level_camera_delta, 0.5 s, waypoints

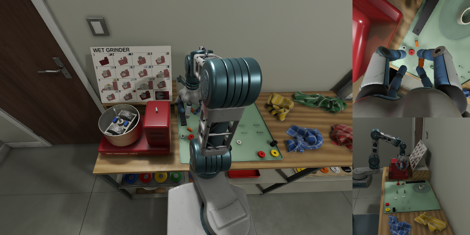R 63 573 491, -3 100 -2, 98 3 -20, 44, tips 0 -31 158, 33 0 158, 0 33 158, -30 0 158. Base. Camera 774, 0 79 62, 100 0 0

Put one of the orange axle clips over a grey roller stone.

R419418471503496496485t500500500i491500497m500491497r500500500
